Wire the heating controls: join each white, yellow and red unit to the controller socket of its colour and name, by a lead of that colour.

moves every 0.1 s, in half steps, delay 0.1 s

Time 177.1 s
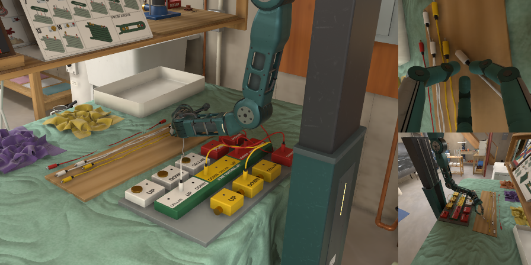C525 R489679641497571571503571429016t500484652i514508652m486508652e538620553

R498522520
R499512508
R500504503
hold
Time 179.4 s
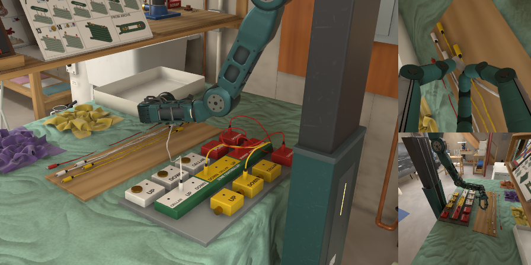C525 R481665637526571566474571434010t500477652i508504649m493504649e518615560

hold
hold
hold
R496488485489504521500
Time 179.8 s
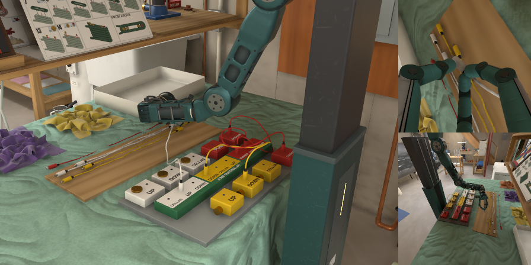C525 R481665637525571566474571434010t500477652i508504649m493504649e518615560

R495476465477506541500
R492470435468500546500
R488472410461492541500
R481474392456484535500
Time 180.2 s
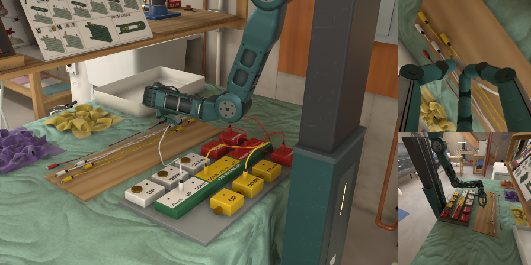C525 R478660621498589545457540419010t500477652i508504649m493504649e529619554

R477476383456476528500
R474480380455468520500
R474482380454464516500
R474484383455460510500
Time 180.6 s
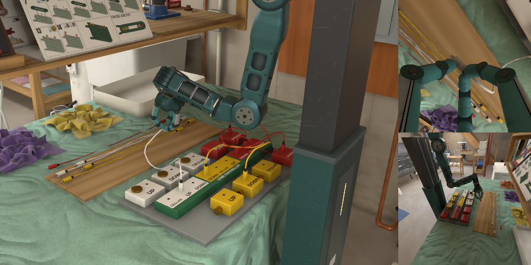C525 R473657599480596517470511405010t500477652i508504649m493504649e539621549

R476484386457458506500
R476488392458456502500
R476492396460456498500
R476498402459454494500
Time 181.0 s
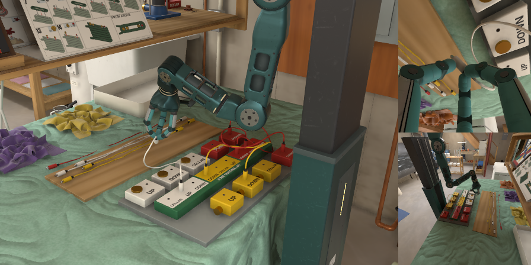C525 R468654575478596482500482402010t500477652i508504649m493504649e539621549

R478502411459456489500
R479506419459458484500
R481512428461460480500
R483522440460464475500
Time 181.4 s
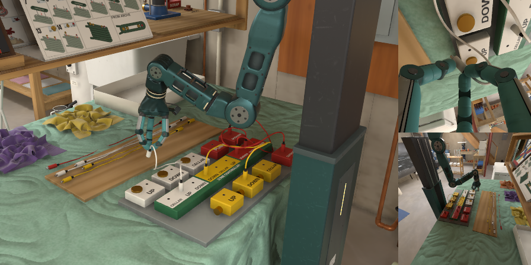C525 R464655557498587451525454415010t500477652i508504649m493504649e529619552

R484532451459468471500
R487542467461478467500
R491548479465486469500
R495532491478494479500
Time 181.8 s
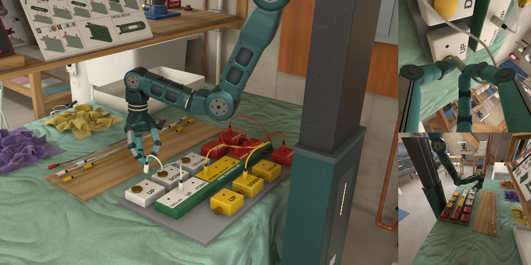C525 R462663548526568431525427437010t500477652i508504649m493504649e515614557

hold
hold
R503500500
hold
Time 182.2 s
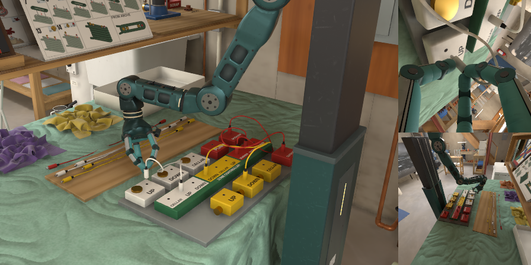C525 R462664548528564429523424440010t500477652i508504649m493504649e513613558

R500502500
R500506503
R501514504
R501518504
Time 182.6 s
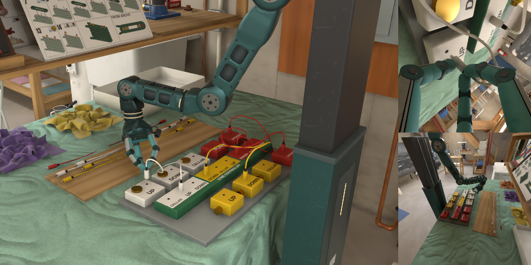C525 R463665548528564429523424440010t500477652i508504649m493504649e513613558

R499516496
R498514491
R499512493
R502514499
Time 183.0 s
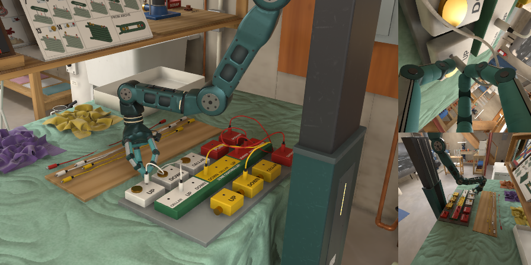C525 R462668547528565429523424440011t500477652i508504649m493504649e513613557

R502520499
R502524499
R500528497
R500526497
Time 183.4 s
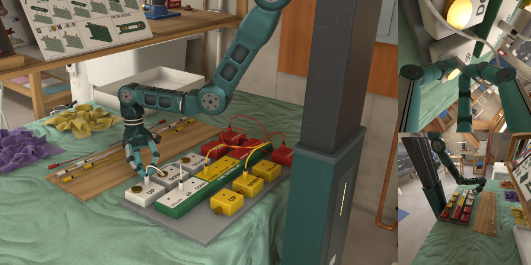C525 R462670547528564429524423440011t500477652i509505648m492504649e512613558

hold
hold
hold
R502508496
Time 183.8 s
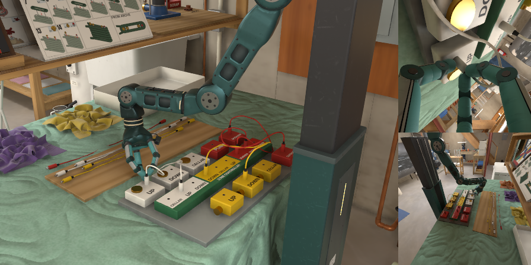C525 R462670548528564429524423440012t500477652i509505648m492504648e512612558

R502498499
R502496499
R502496499
hold
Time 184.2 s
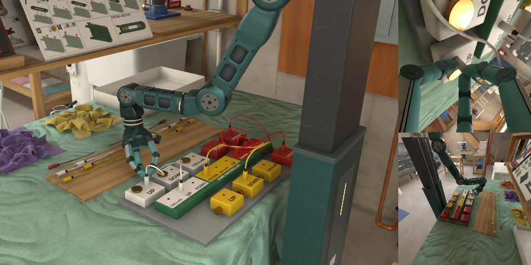C525 R462670548528565429523424440011t500477652i508504649m493504649e513613557

hold
R500500500t500503500i507504504m493504504
R500502500t500502499i505503503m495503503
Rt500505498i500500501m500500501
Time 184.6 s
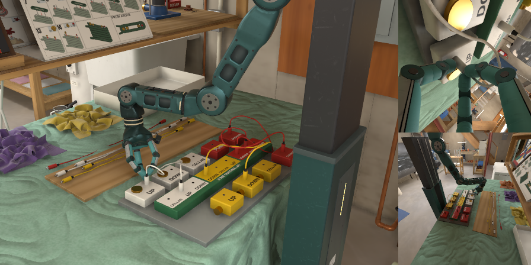C525 R462670548528565429523424440015t500479652i511506651m489506651e512613558

R498500501t500503500i507504502m494504502
R492482519i505503502
R481458541499500498500
R469440560496498498500i502501501
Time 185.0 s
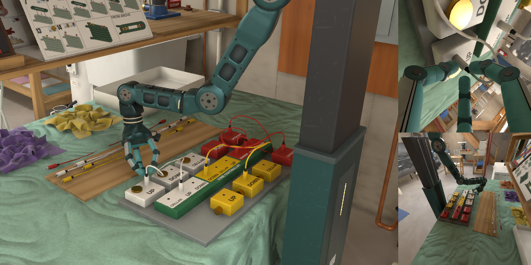C525 R461666551528564429523423440019t500481652i515509653m485509652e510612560

R462430571496496498500
R461422577493494498500
R466420576492494496500
R467418574490494497500
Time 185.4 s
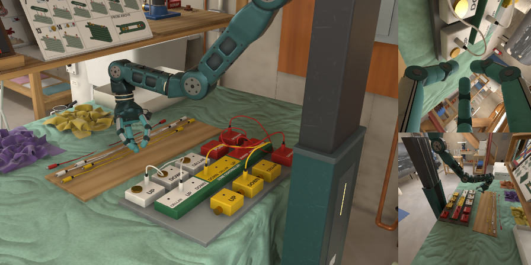C525 R453651567532560427523420444020t500482652i516509653m484509652e498602570

R470416572490492497500
R475416565490492497500
R482426555490494497500
R490454533493496498500
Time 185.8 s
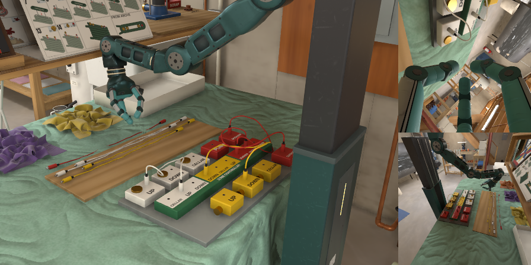C525 R448632581537554424525416452020t500482652i516509653m484509652e488587581

hold
hold
hold
hold
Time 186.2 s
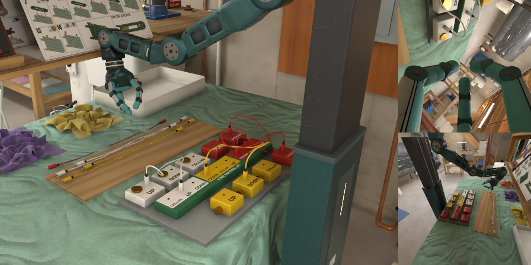C525 R448631582538553424525415453020t500482652i516509653m484509652e487584583

hold
R498494501491516515500t500501500i497499499m502499499
R496488501485534530500t500506497i491495495m509495496
R496486501486546531500t500501500i497498499m502499499
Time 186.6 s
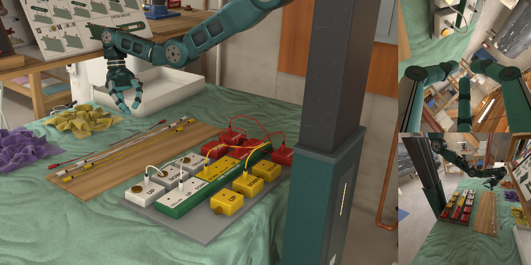C525 R447630582523552418528416454016t500483652i513508652m486508651e493590584

R494486499490552523500t500506497i492495496m508495496
R492488496491556515500t500510495i488493493m512493493
R488490494491558507500t500499501i501501501m499501501
R485490494490558503500t500501500i499499500m501499500
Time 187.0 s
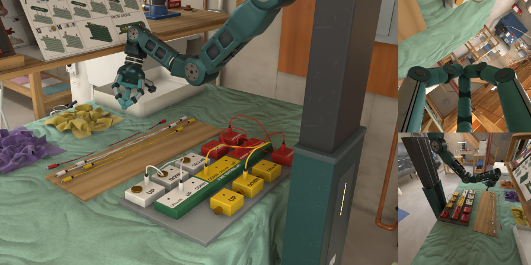C525 R444627581484548414519416449000t500490649i506504648m493504648e506602581

R485492497487556500500t500494504i508505504m493504504
R486492496483556498500
R486490496480556498500
R483490495476554496500
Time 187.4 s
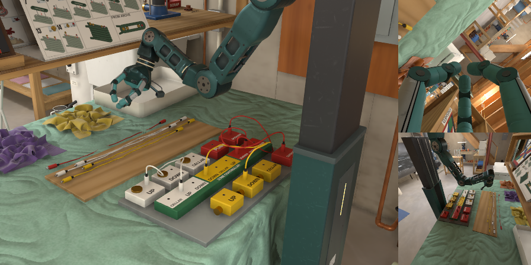C525 R440625580450540423499411455014t500484652i513508652m487508652e515609575

R483492495473552495500
R482494494469550494500
R482492494467548493500
R482494494464546493500
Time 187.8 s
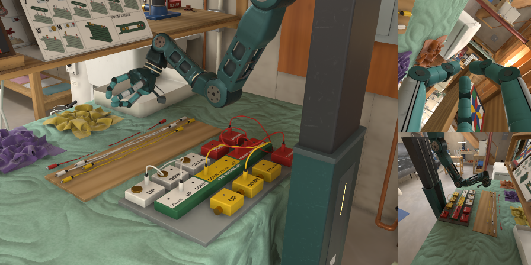C525 R435623580426528439482404478016t500484653i514508652m486508652e521614570

R482496494463544491500
R482498494460542491500
R482498494457540491500
R482500494457538491500
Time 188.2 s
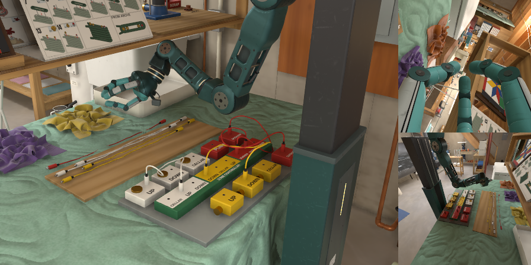C525 R431622579411518458475404512016t500484653i514508652m486508652e525616565

R481502492456538489500
R481504492454534488500
R482502494453532486500
R482504494452530484500
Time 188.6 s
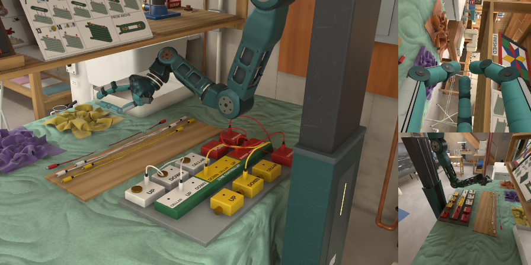C525 R427622578404515476475416548016t500484653i514508652m486508652e528617561

R482504494451528483500
R482506494451526480500
R481504495451526480500
R481506495450524478500
